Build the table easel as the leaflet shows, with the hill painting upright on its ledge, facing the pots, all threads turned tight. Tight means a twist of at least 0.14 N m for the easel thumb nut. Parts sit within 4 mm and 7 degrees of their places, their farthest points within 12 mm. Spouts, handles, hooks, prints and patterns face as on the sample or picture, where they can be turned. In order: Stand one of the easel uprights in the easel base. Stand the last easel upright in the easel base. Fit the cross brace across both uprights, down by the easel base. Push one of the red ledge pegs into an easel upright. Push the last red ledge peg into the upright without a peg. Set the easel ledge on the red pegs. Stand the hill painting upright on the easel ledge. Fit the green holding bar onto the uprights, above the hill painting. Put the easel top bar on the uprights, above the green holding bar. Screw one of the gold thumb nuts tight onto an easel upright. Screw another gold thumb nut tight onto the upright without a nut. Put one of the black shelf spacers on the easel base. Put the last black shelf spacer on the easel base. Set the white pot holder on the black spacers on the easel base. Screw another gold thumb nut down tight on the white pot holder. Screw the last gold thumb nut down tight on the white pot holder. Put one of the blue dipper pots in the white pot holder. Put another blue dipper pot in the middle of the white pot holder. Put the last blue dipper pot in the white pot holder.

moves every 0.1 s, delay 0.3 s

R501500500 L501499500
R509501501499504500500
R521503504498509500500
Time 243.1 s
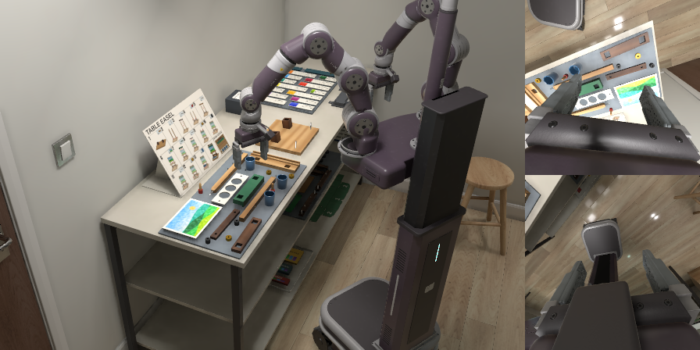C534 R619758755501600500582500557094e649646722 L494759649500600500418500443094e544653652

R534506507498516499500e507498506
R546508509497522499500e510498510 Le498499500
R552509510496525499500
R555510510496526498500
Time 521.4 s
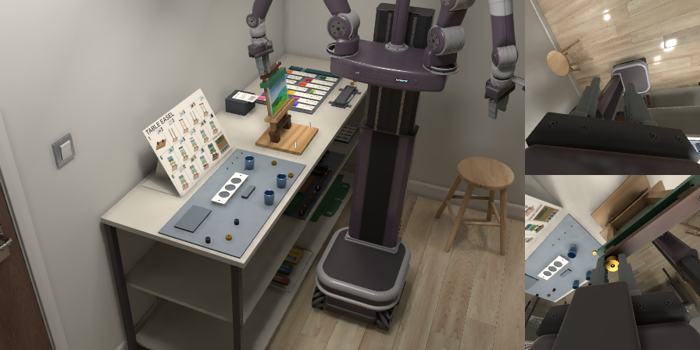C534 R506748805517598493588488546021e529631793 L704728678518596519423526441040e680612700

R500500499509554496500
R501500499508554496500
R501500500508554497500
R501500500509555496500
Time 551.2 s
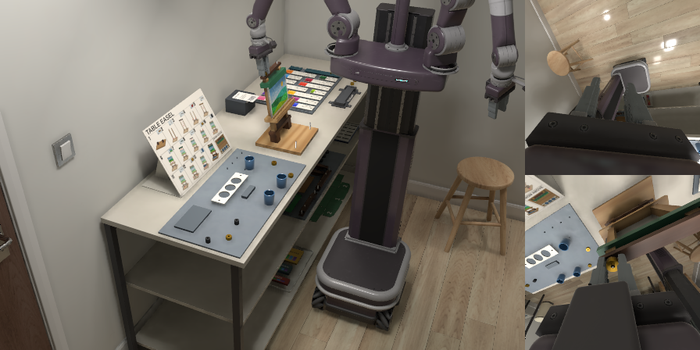C534 R507748805516598494577492564019e529632793 L704728678518596519423526441040e680612700

R501500500505532498500
R501499499504527499500
R501499499504526499500
R500500499504526498500
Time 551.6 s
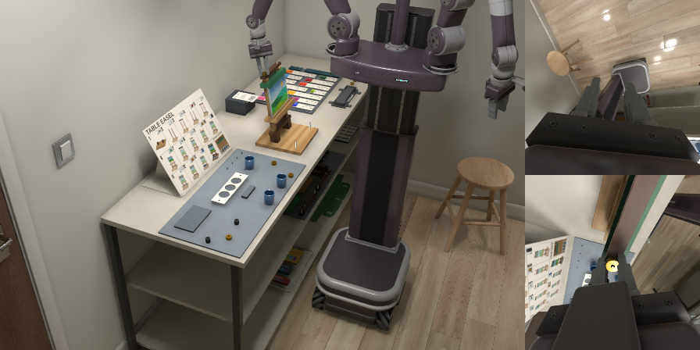C534 R506749805517598493599484504019e529632793 L704728678518596519423526441040e680612700

R500500500504527498500
R500500500504527499500
R501499499504526499500
R501499499504526499500
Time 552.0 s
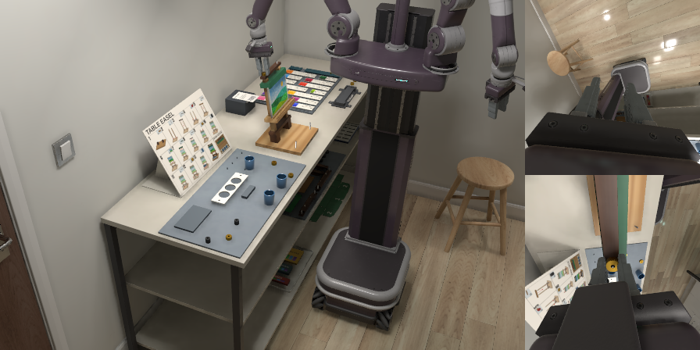C534 R506749805516598493592482464019e529632793 L704728678518596519423526441040e680612700

R500500499504526498500
R500500500504527498500
R501499499499494501500
hold
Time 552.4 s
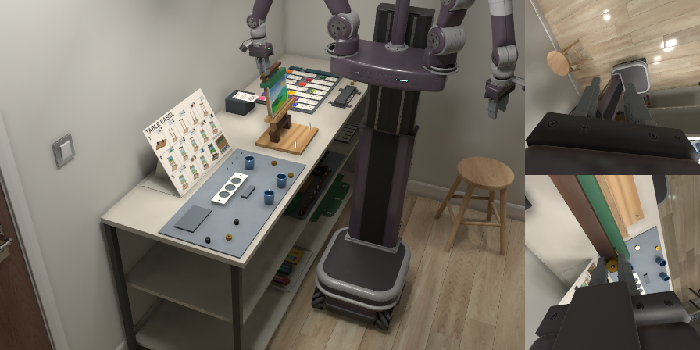C534 R506749805516598493571484431019e529632793 L704728678518596519423526441040e680612700

hold
hold
hold
R500499500501503500500
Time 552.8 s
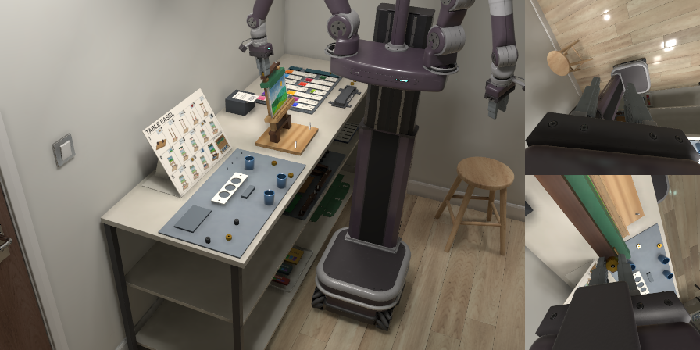C534 R507748805516599493574484435019e530632793 L704728678518596519423526441040e680612700

R500499500501507499500
R500499500501509499500
R501499500502509499500
R501499500501507500500
hold
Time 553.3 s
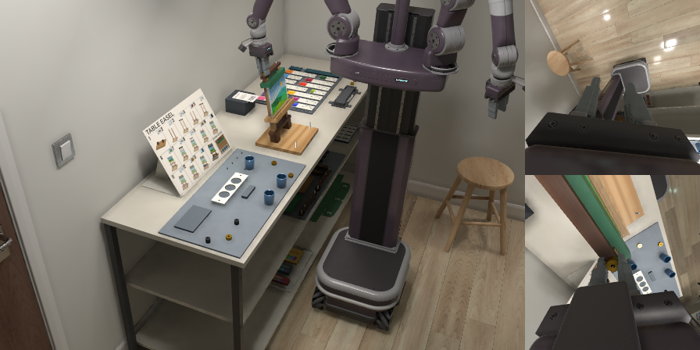C534 R506749805516598493570484430019e529632793 L704728678518596519423526441040e680612700

hold
R501499499501501500514
hold
hold
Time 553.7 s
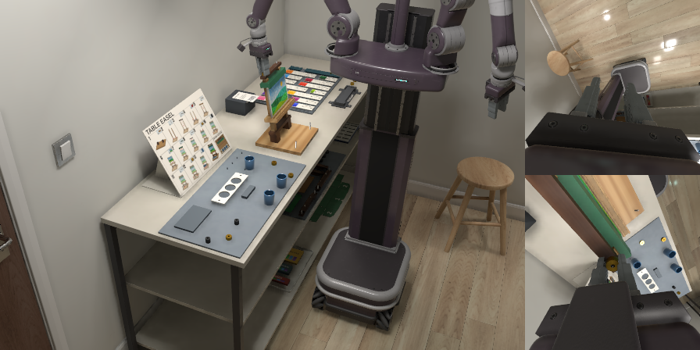C534 R506749805516598493565484426020e529632793 L704728678518596519423526441040e680612700

hold
R500498500
R499489501499499500500
R497477502
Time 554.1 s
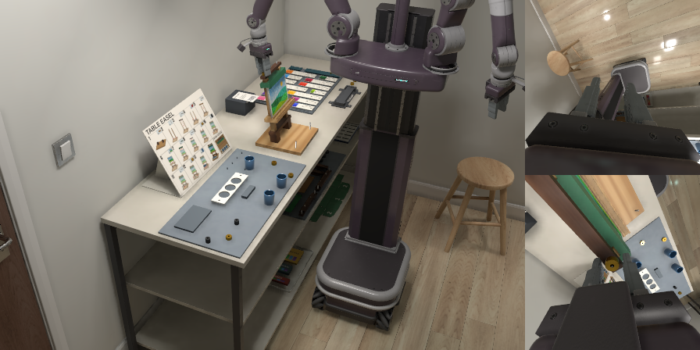C534 R507748805516599494564485425034e530632793 L704728678518596519423526441040e680612700

R497469501500499500500
R498466500
R499468500
R500474500
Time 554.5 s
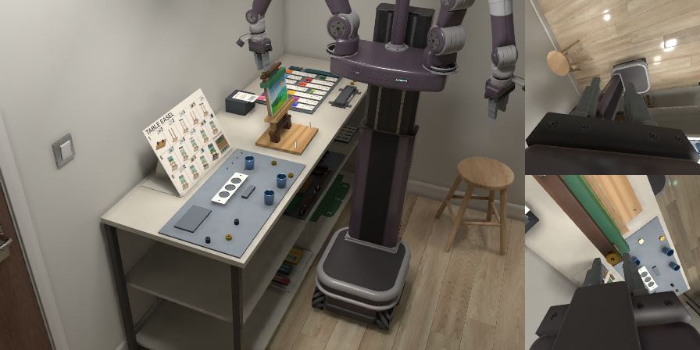C534 R505740805516599493565485426034e533627791 L704728679518596519423526441040e680612700

R501486500
hold
hold
hold
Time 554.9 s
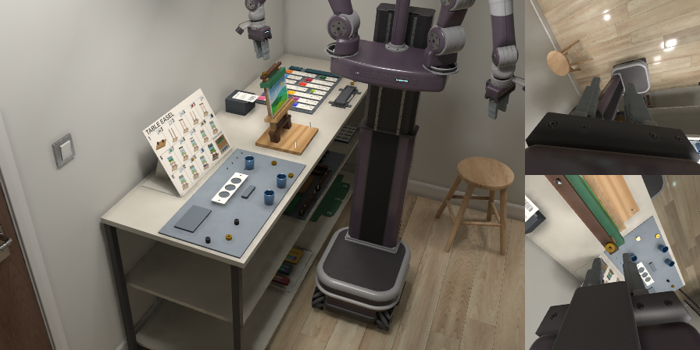C534 R505730805516599494565485426034e538621789 L704728678518596519423526441040e680612700

hold
hold
B496500500
B485500500
B470501501
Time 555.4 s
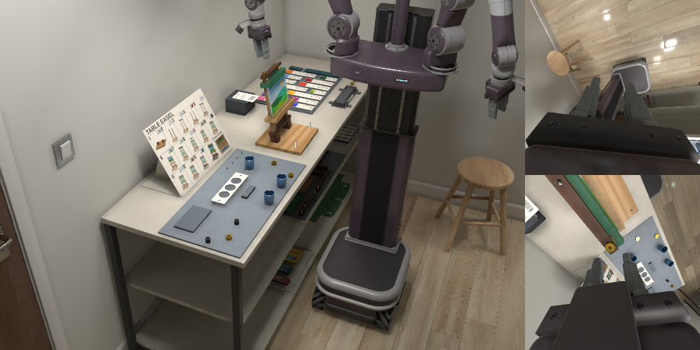C534 R505730805516598493565484426034e537621789 L704728678518596519423526441040e680612700

R503499505499499500500 B457501502
B450501502
B449501501
B456502501
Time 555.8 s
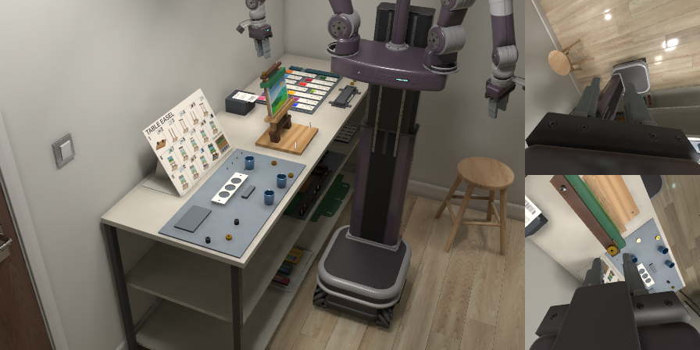C534 R507730811516598494566485426034e542621799 L707728684519596520424527441040e685612711

B468501501
B484500501
hold
hold
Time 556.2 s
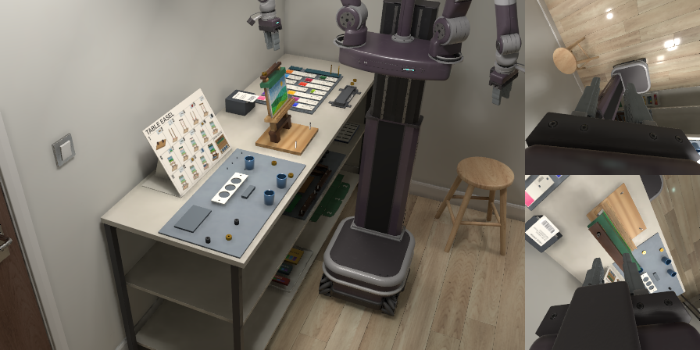C534 R518730833516598493566484427034e550621816 L718727707518597519424526441040e693612728

hold
hold
R503499506
hold
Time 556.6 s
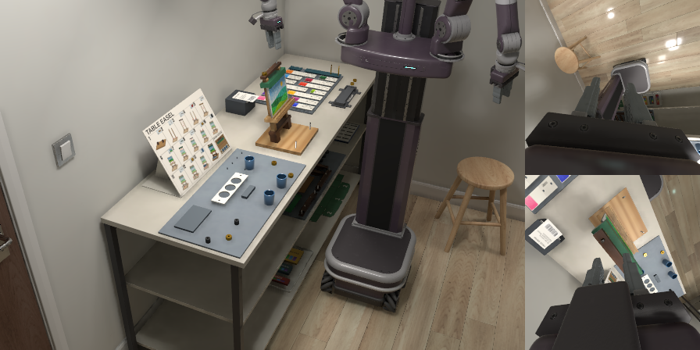C534 R517730831517598494567484427034e550621816 L717728706518596520424527441040e693612728

hold
hold
hold
R500499491500494500526
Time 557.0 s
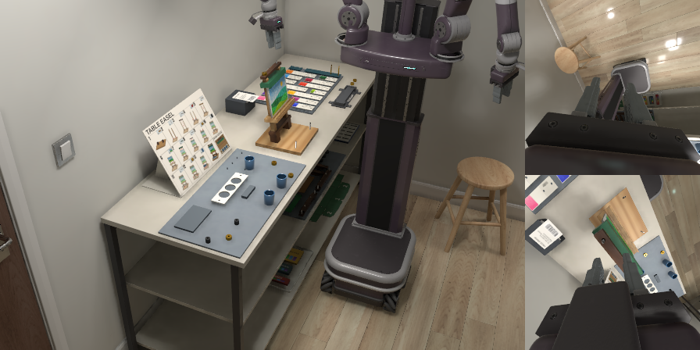C534 R518730833516598493566484427034e550621817 L718727708518596519424526441040e693612729

R501499485499486501500
R501500478498479502500
R501500472498474502500
R501499468498471501500
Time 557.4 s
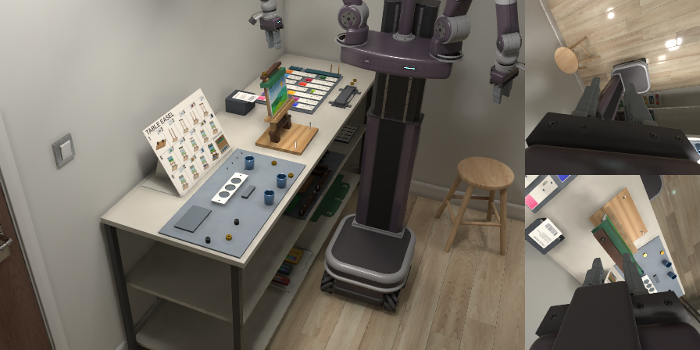C534 R517730832517598494569484429038e550621816 L717728707518596519424526441040e693612729

R501499468498471501500
R500499468498471502500
R500500468497471502500
R500500469497471502500
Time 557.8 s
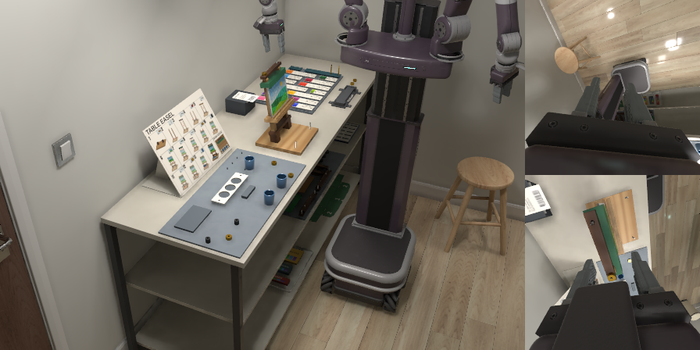C534 R518730819516599498592484464060e551619807 L718728707518596519424526441040e693612729

R501500469497472502500
R501500468497472502500
R500500468497471502500
R500502468498471501500
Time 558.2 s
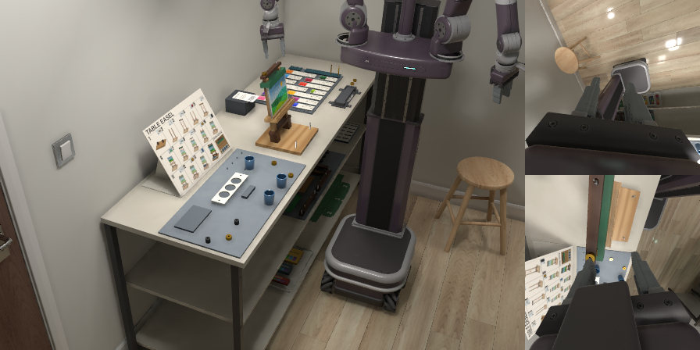C534 R518730805513599501599487507060e553617799 L717728707518596519424526441040e693612729

R500504468498471501500
R500508468497471502500
R500511469497471502500
R500516469497472502500
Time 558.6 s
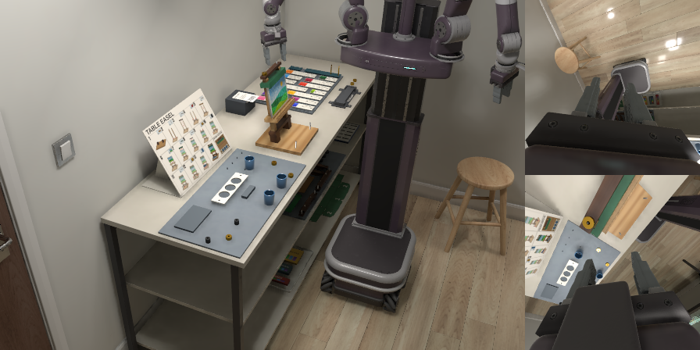C534 R518731792510599504587489548060e553617792 L718728707518596519424526441040e693612729

R499521469497472502500
R499529469497473502500
R499538471498474502500
R499544476498478501500
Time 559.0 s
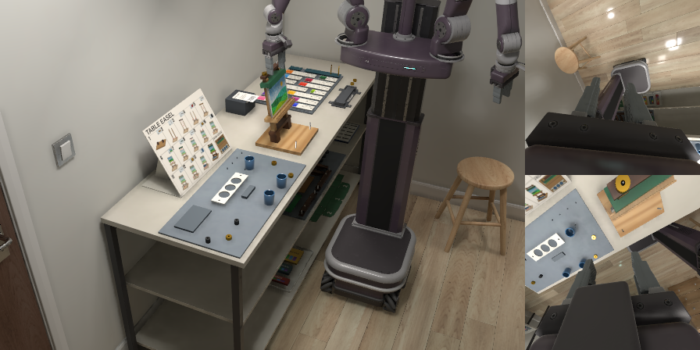C534 R518737778506600504559493580060e550621784 L718728707518596519424526441040e693612729

R499548481498483501500
R499551487498488501500
R500552490498491501500
R500552491499492502500
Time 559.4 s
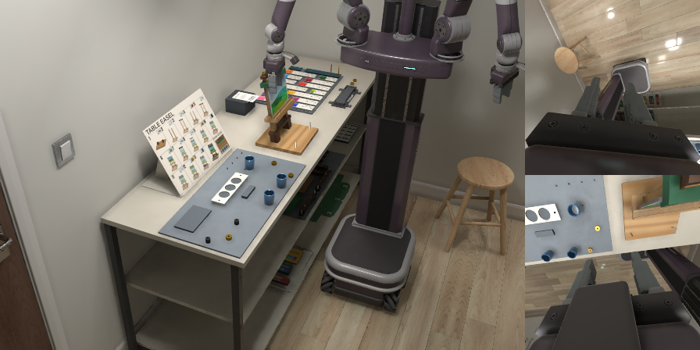C534 R518753767504600503528496596060e541634775 L718728707518596519424526441040e693612729

R500552491499492502500
R500552492499492501500
R500551491499492501500
R500552491498492501500
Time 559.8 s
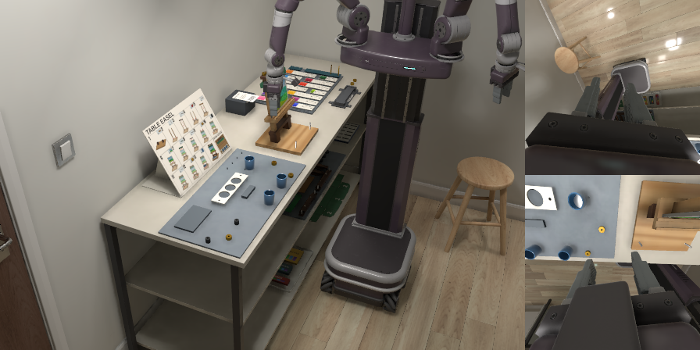C534 R518776762502600502513497599060e533653768 L717728707518596519424526441040e693612729

R500551492498492502500
R500550492499492502500
R500546492499492501500
R500536494499494501500
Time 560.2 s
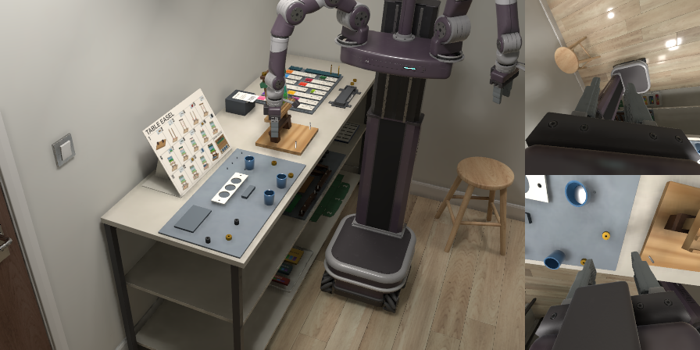C534 R518798758502600501501499600060e529674763 L717728707518596520424526441040e693612729

R501524497499497501500
R501512499499499501500
hold
hold
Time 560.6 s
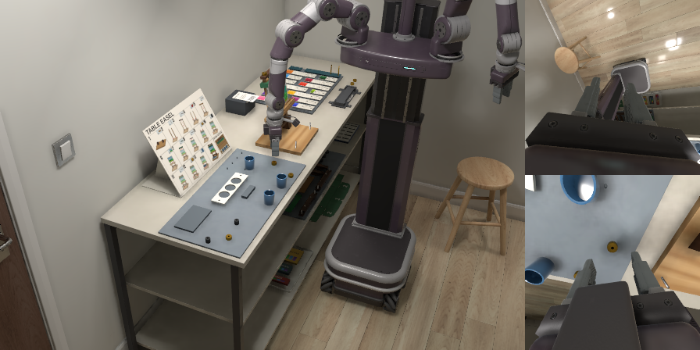C534 R518816755501600501490499600060e530690761 L717728707518596520424526441040e693612729

hold
hold
hold
R500500501
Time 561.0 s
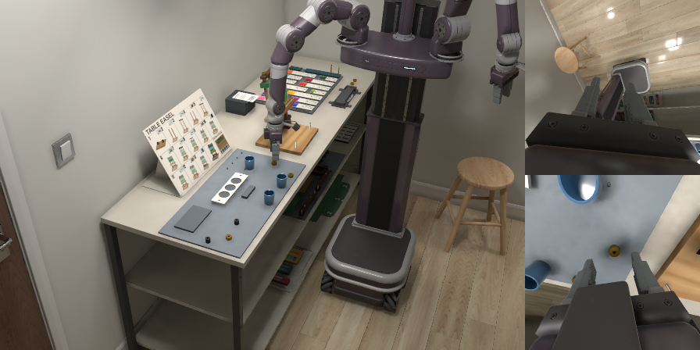C534 R518818754500600500490500599060e530691761 L717728707518596520424526441040e693612729

R500500502
hold
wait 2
R501504501500500500478
R501509502
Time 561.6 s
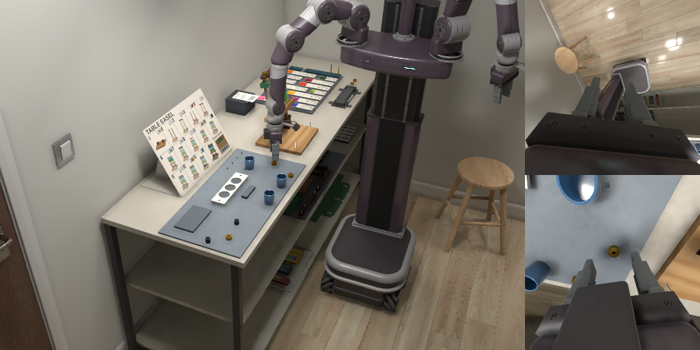C534 R518818755500600500490500599060e530692762 L717728707518596520424526441040e693612729

R500511502
R500512502
R500512502
R500511501
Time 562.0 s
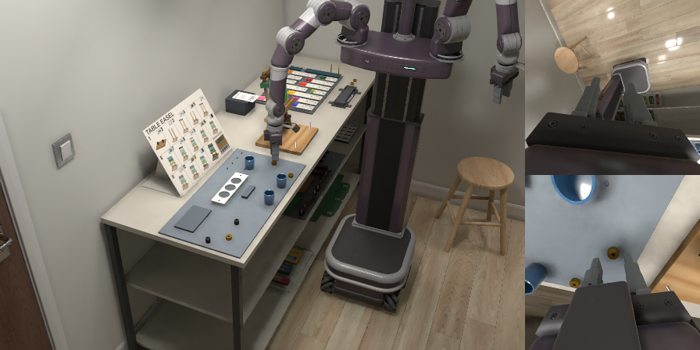C534 R518821755500600500490500599038e530695762 L717728707518596520424526441040e693612729

R500511501
R501510501
R501505501
hold
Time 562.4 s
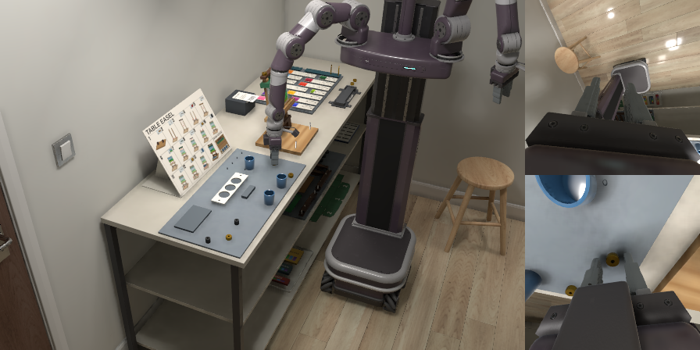C534 R518827755500600500490500599038e531701763 L717728707518596520424526441040e693612729

hold
R500499500500500500462
hold
hold
hold
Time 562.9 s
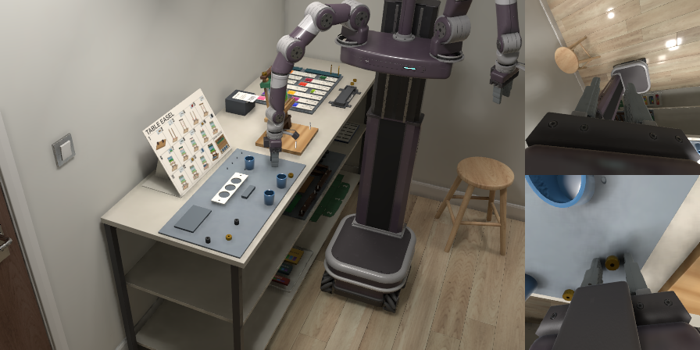C534 R518828755500600500490500599038e531702763 L717728707518596520424526441040e693612729

R501498501
R501492501
R501485501
R500480501
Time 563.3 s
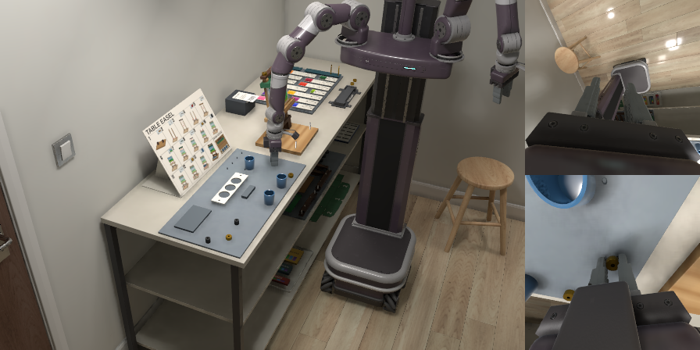C534 R518828755500600500490500599020e531702763 L717728707518596520424526441040e693612729

R500479501
R501481501
R501485500
R501492500
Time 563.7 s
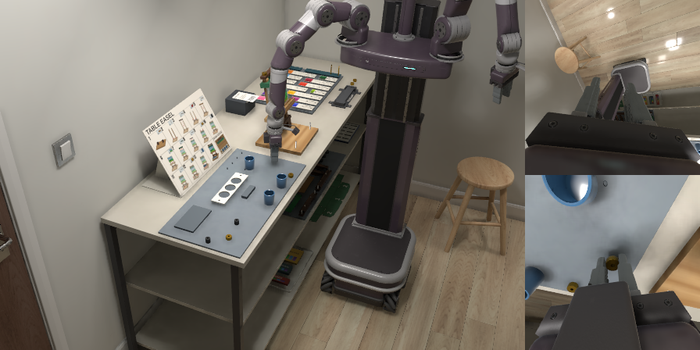C534 R518821755500600500490500599020e530695762 L717728707518596520424526441040e693612729

hold
R500499501
hold
R500497501
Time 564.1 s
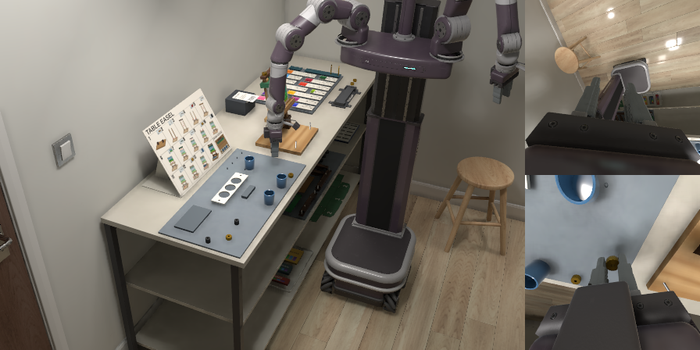C534 R518817755500600500490500599020e530691762 L717728707518596520424526441040e693612729

R501487503
R501475506499498500500
R501461509499497500500
R501452512500496499500
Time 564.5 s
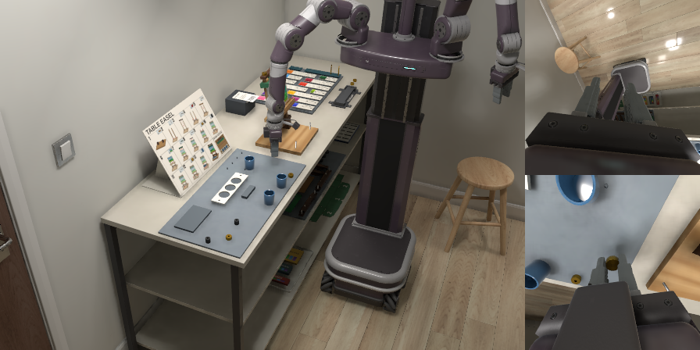C534 R518815756500600500490500599020e529688762 L717728707518596520424526441040e693612729

R501447513500496499500
R502446513500496499500
R501445512499496499500
R501446512499496499500
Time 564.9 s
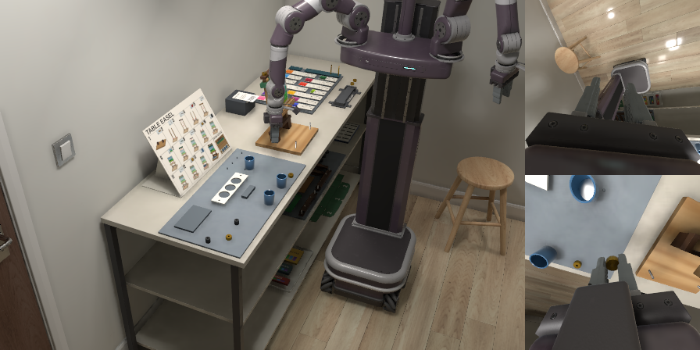C534 R518796760500600499485501599020e530670766 L717728707518596520424526441040e693612729

R502446513500496499500
R502446513500496499500
R501446515500495498500
R501448518500494498500
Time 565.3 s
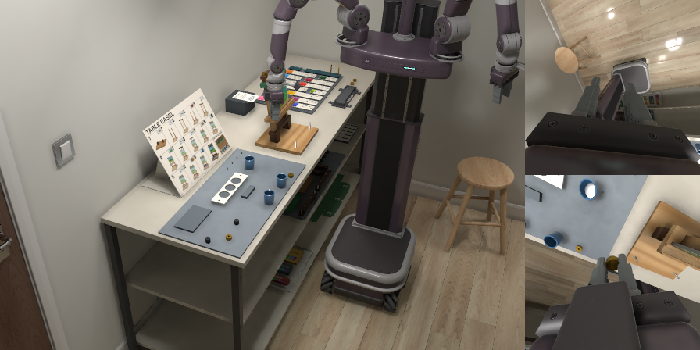C534 R518773765500600498479502598020e535648773 L717728707518596520424526441040e693612729

R501451525499491498500
R501456532499488498500
R501465541499485498500
R500474548498483498500
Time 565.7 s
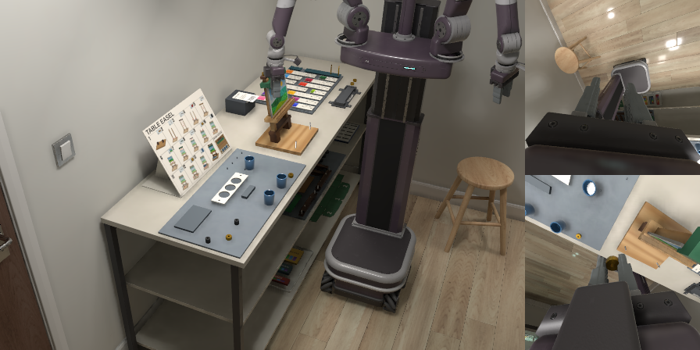C534 R518751772502600496469504595020e545630783 L718728707518596520424526441040e693612729

R500485553498481498500
R500492555499480498500
R500497556499479498500
R501499556499479498500
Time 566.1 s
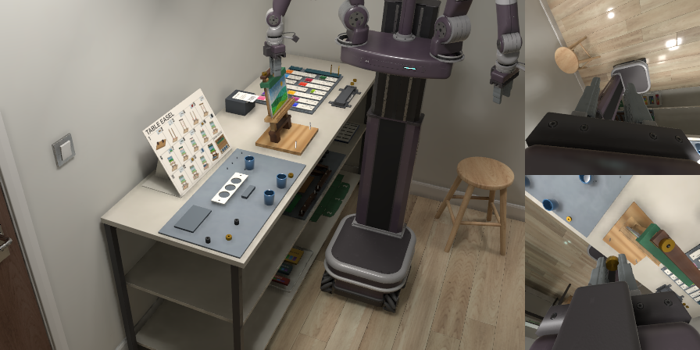C534 R518739791506600493447509585020e550622796 L718728707518596520424526441040e693612729

R501500557498479498500
R501500557498480498500
R501500554499481498500
R501500549499482499500
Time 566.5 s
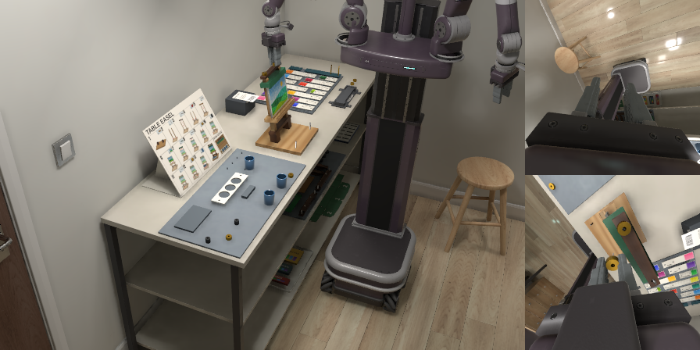C534 R518739814511599492425514564020e549624809 L717728707518596520424526441040e693612729

R501500537499486499500
R501500524500491499500
R500499512
R500499503501498500500
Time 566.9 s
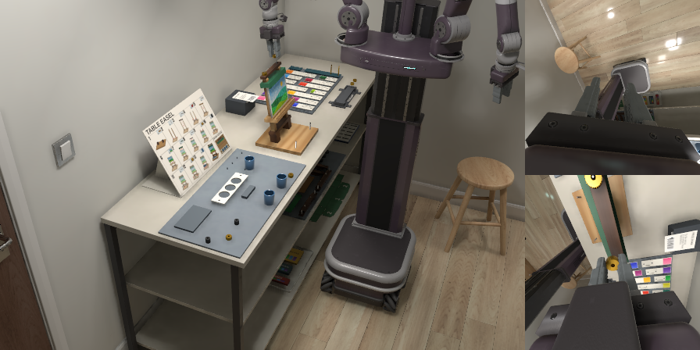C534 R518739834515598491412517543020e548627820 L717728707518596519424526441040e693612729

hold
hold
hold
hold
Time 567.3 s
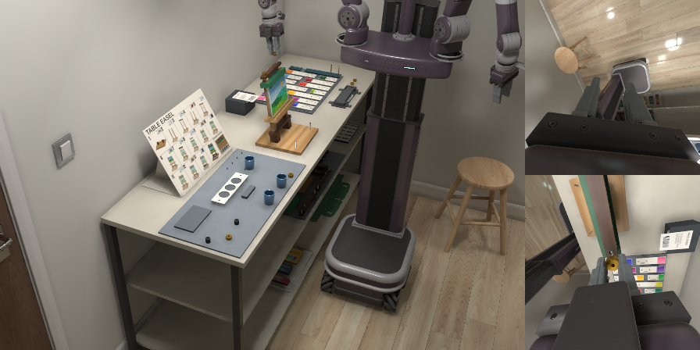C534 R518739837516598493410517539020e547628821 L717728707518596519424526441040e693612729

R502505501
R504511501
R503512500
R502509499
R502505499
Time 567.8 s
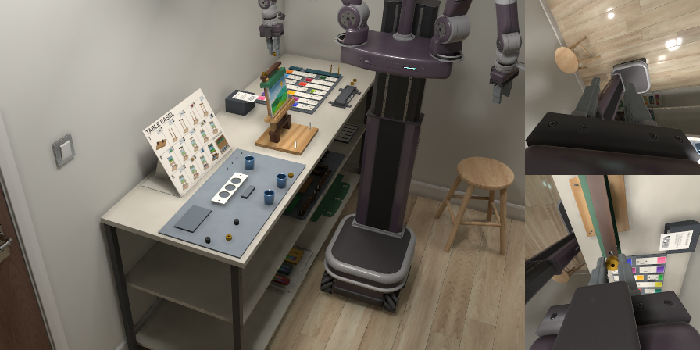C534 R518741838516598492410518539020e546629822 L718728707518596519424526441040e693612729

hold
hold
hold
hold
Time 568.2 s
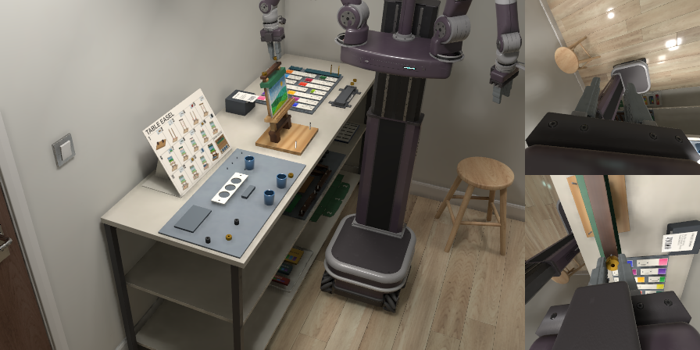C534 R519744837516598493410517539020e546631822 L717728707518596519424526441040e693612729

hold
R500499499
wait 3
R501501499
R501503499
R501504499
R501504500
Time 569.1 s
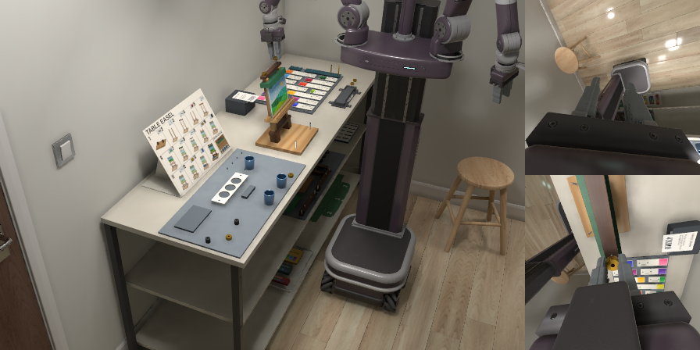C534 R519744837516598493410517539020e545631822 L717728707518596519424526441040e693612729

R501504500
R501505499
R501505499
R502504499
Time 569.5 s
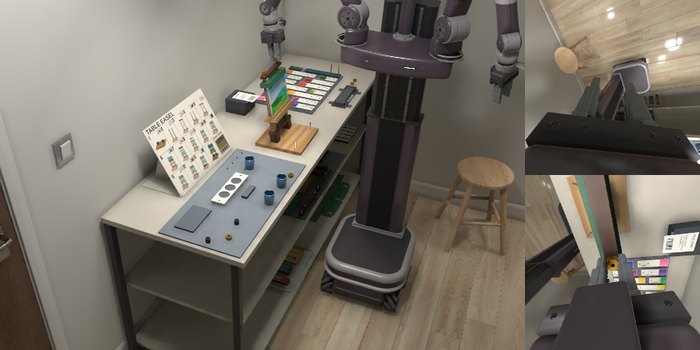C534 R519746837516598492410518539020e545632823 L717728707518596519424526441040e693612729

R500499500
R501499499
hold
hold
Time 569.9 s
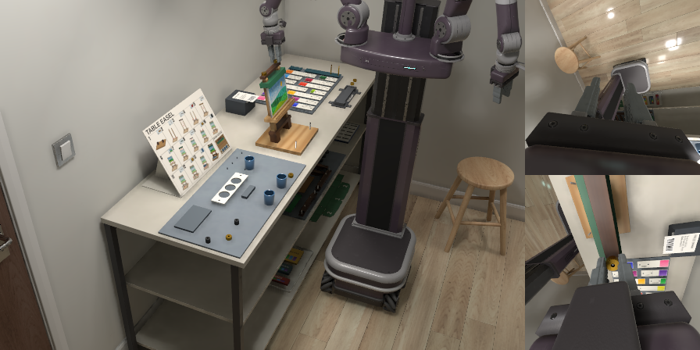C534 R519747837516598493410517539020e544633823 L718728707518596519424526441040e693612729

hold
hold
R501499500503523498500
R501500500507545496500
R501500500508553495500
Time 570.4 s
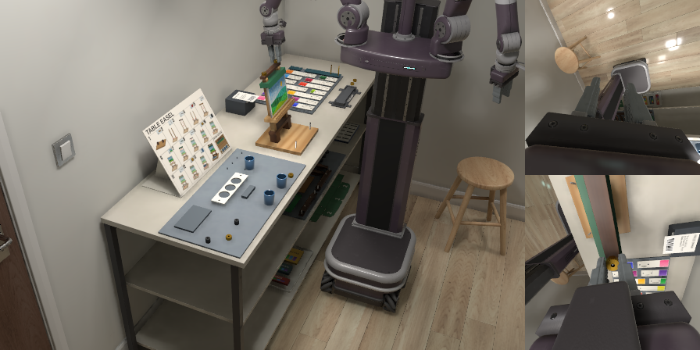C534 R519747837516598493410517539020e544633823 L717728707518596519424526441040e693612729

R501500499508554495500
R501500499508554496500
R501500499508554496500
R501500499508554496500
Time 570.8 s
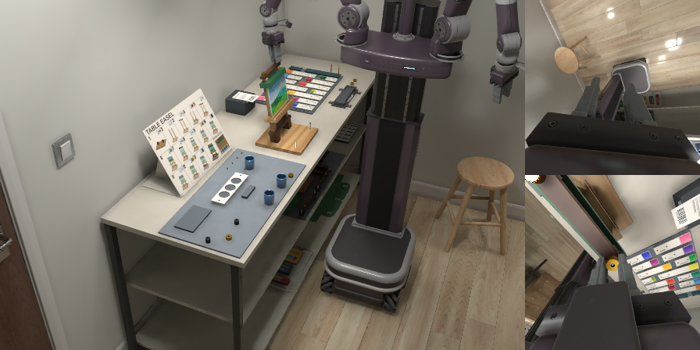C534 R519747837516598493451515586020e544633823 L718728707518596519424526441040e693612729

R501500499508555495500
R501500500508554496500
R501500500508555496500
R501500500509555496500
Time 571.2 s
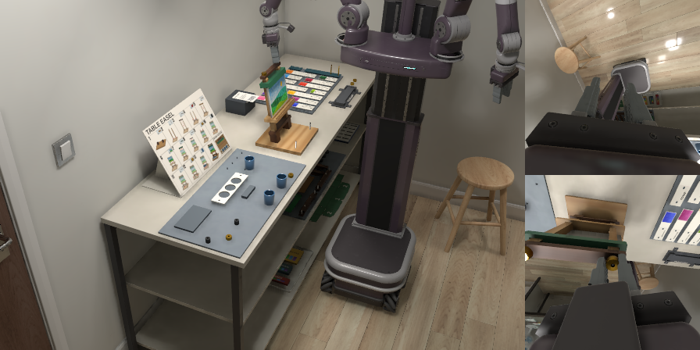C534 R520747837516598493529502596020e544633823 L717728707518596519424526441040e693612729

R500500499509554496500
R500500499508554496500
R501500500508554496500
R501500500509554496500
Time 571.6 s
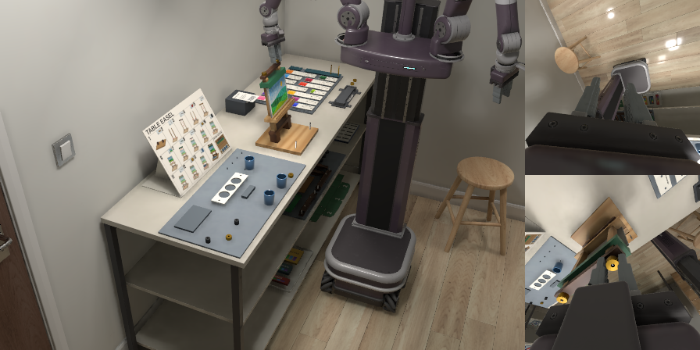C534 R520747837517598493589488544020e544633823 L717728707518596519424526441040e693612729

R501500500509554496500
R501500499509554496500
R501500499509555496500
R501500499508555496500
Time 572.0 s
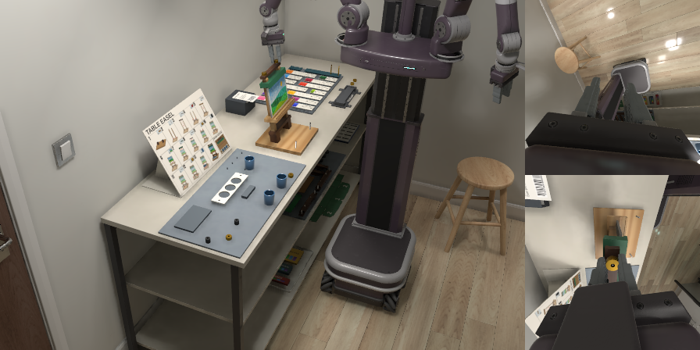C534 R519747837516598493592482465020e544633823 L717728707518596519424526441040e693612729

R501500500508553496500
R501500500507547496500
R501499499506539497500
R501499499504524498500
